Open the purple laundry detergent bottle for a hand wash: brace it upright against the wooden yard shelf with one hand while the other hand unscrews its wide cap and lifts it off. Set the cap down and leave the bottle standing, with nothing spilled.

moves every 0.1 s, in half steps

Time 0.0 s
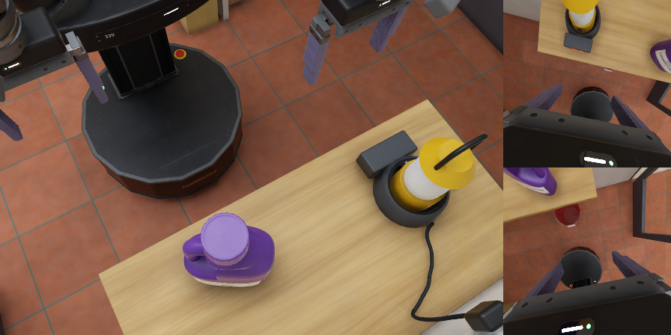C568 R437625319500600500413500451110e388542387 L537625342500600500413500451110e501551419

R499498503500500500490 L499498503500500500482
R499500498494498500500 L497498497498504501500
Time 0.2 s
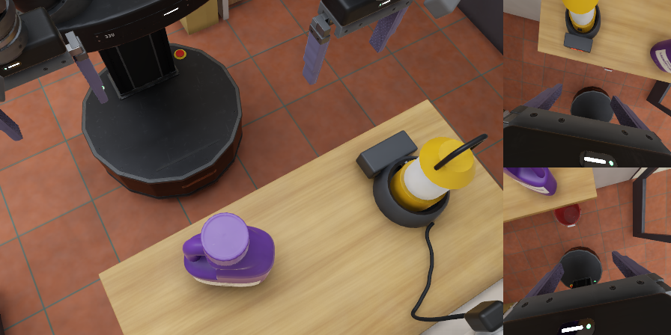C568 R437625318500600499413500451110e388542387 L537625342500600500413500451110e501551419

R503504489485496500500 L493494490493508504500
R504510478475494501500 L487492479488514508500
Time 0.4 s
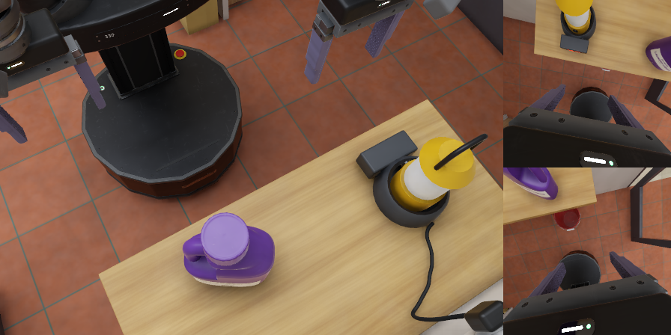C568 R437626317500600492414496450100e387542387 L536624340498600497411496455092e502551419

R505514467465490500500 L483488472484520509500
R510516457457484497500e487496531 L477486461478528511500
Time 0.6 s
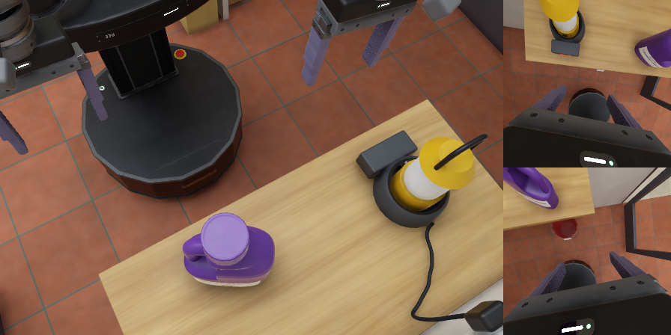C568 R438628312501598478416489447100e384542389 L534623337493599491407490463092e503551419

R516518449450480494500e512494553 L473482452473532513500
R519518446450478493500 L471482448471534513500
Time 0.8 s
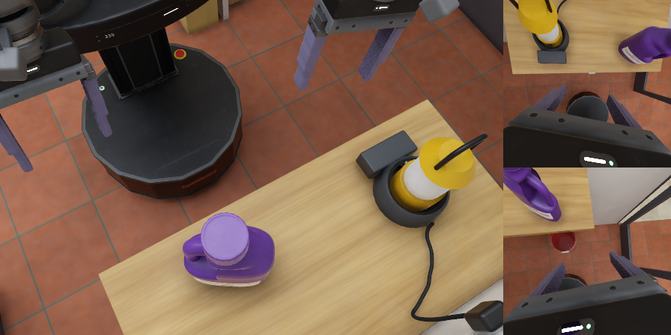C568 R440630306505592461420480443100e385541394 L531621331487597482404482477092e504551420

R521520445455476489500 L469480447468536512500
R521520447460476485500 L468480445468536510500
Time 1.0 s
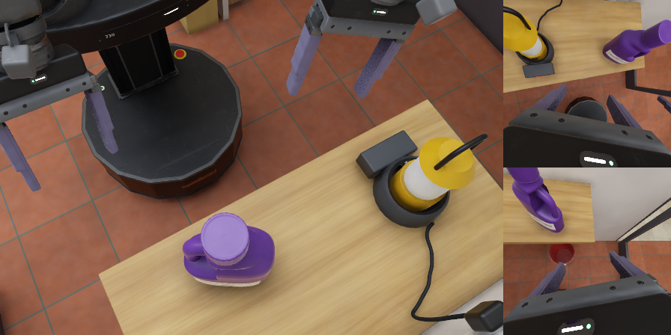C568 R442632300513584448424474440100e387541398 L528619325479594473403477493092e506552420

R520520450466476483500 L468480445468534510500
R523520453471474482500 L466482445467532508500
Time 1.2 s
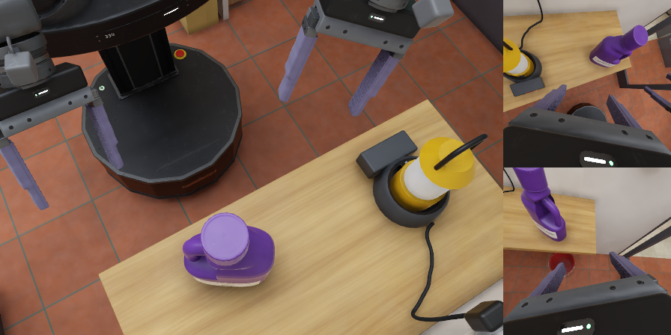C568 R444634296520578441427472437100e388541398 L525618320474591467404474505092e507553419

R526520454479474479500 L467482447465530509500
R520518464485478479500 L472484456471526507500
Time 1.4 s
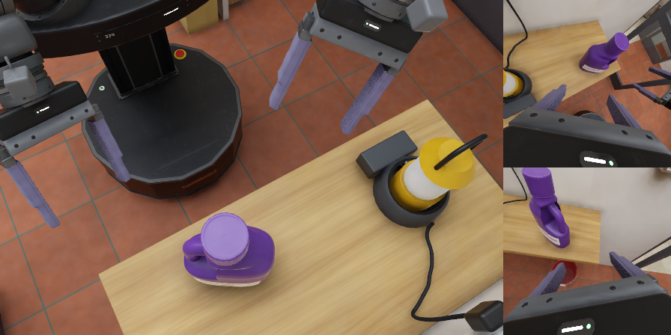C568 R447637290534570438433472432100e388541394 L521616313465584458407472523092e509554419

R515514474490482482500 L479488467478518503500
R512510479495486485500 L484490474482512501500
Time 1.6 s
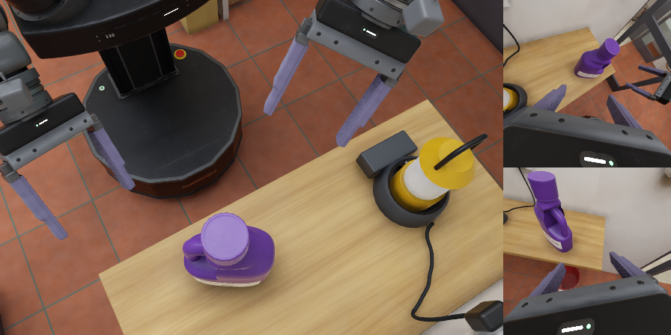C568 R449639288540567438435474429100e386542388 L519615310462581455408473529092e510555418

R511508482496486487500 L485490478482512503500
R509506482496488487500e476512455 L485492479484512503500
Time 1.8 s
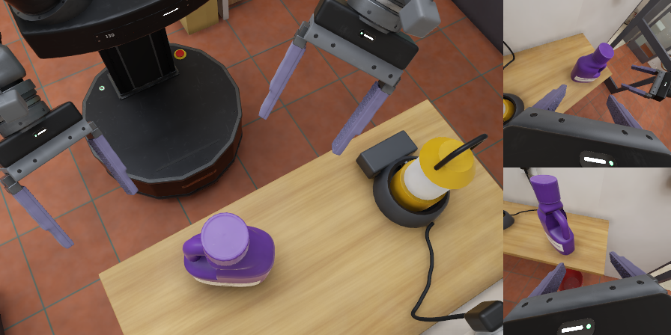C568 R451640285548563440438476425100e383543383 L517614307458577451410475536092e511556418

R510504484498488488500e486510462 L488494481486510502500
R510502486498488488500e495510470 L486492483486508502500
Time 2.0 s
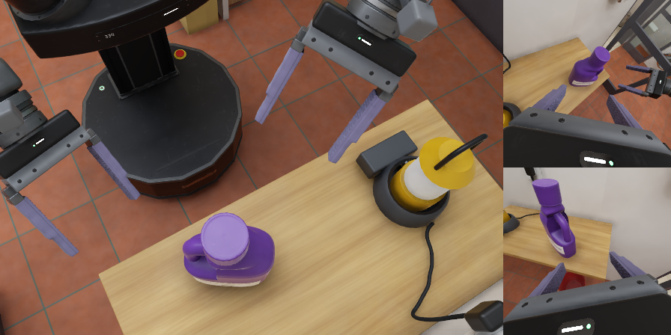C568 R452641283554561442440479423100e381544379 L516613304456574449412476541092e512556417

R509504487498490488500 L489492485486508502500
R510506491501488489500 L489492485488508502500
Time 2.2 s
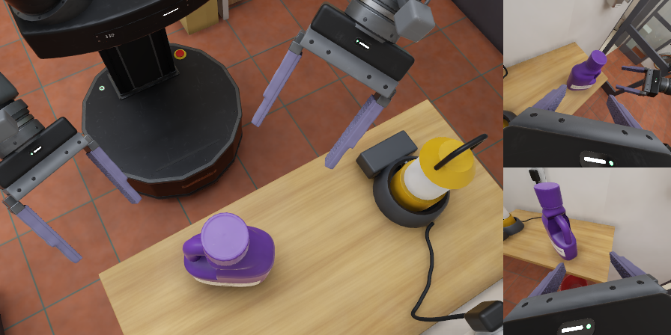C568 R453641282557559443442480421100e382545376 L515613303455571447413477544092e513557417

R510506491501488489500 L488494483488508502500
R516510483503482482500 L482494474482512501500
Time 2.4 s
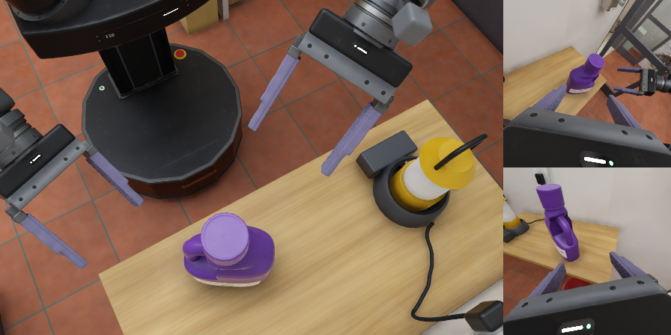C568 R455642280564555447446484417100e385546374 L513612300452568445415480549092e513558416

R528514475504470472500 L473490460473516502500
R536520474505458467500 L468490451467518502500
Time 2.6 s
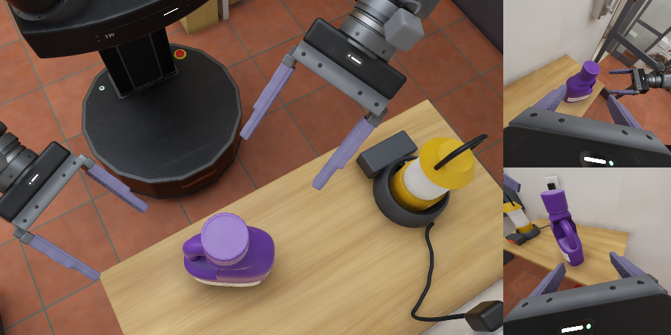C568 R457644278573551454453489413100e394548367 L511611296449563442418483555092e515560414

R539520477506452465500 L466494450465518502500
R536516487505452467500 L468496458470514503500
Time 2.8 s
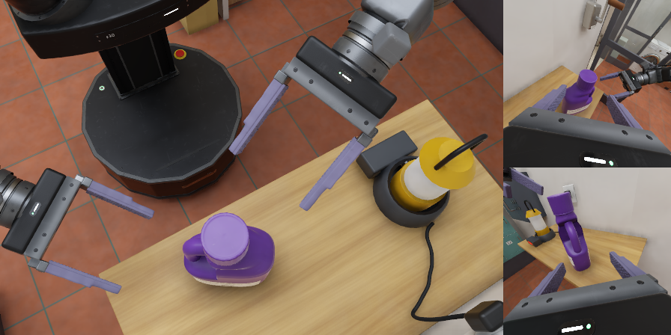C568 R463647275588539474473498404100e402557355 L506611289443553437423492563092e517563412

R532512494501456475500e507584408 L473498466475510501500
R527506500498464480500e485570429 L478498477482506501500
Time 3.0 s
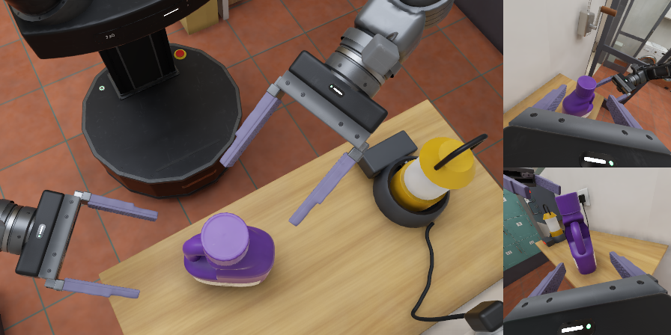C568 R466648274593533486485500401100e403566345 L504611286441549436425496566092e518565410

R520502502498472486500e483554451 L483502484486504502500
R511500503498482492500e489536472 L489502493492502500500
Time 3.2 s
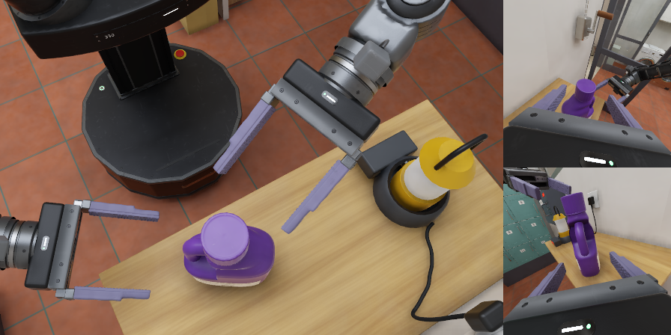C568 R468649274596527498498500400100e401572339 L502611284439544434426499567092e519566409

R504498501499494496500
L499496503
